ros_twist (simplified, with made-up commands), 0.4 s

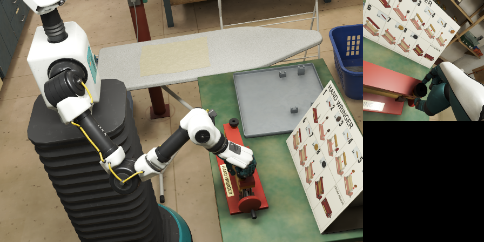R 512 -380 182, -1 0 -100, 98 -22 0, 23, tips 16 21 124, 14 73 125, 6 45 75, -10 41 66, -21 40 60. Base. Camera 405 -1348 1291, -4 75 -66, 99 -7 -14

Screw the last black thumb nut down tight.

twist: {linear: {x: 0.000, y: 0.000, z: 0.000}, angular: {x: 0.00, y: 0.00, z: 0.00}}
gripper: {position: 0.009}
thumb: {thumb_x: -0.047, thumb_y: 0.028, thumb_z: 0.000}
index: {index_x: 0.046, index_y: -0.027, index_z: 0.000}
middle: {middle_x: 0.000, middle_y: 0.000, middle_z: 0.000}
ring: {ring_x: 0.000, ring_y: 0.000, ring_z: 0.000}
little: {little_x: 0.000, little_y: 0.000, little_z: 0.000}
cmd_vel: {linear: {x: 0.000, y: 0.000}, angular: {z: 0.000}}
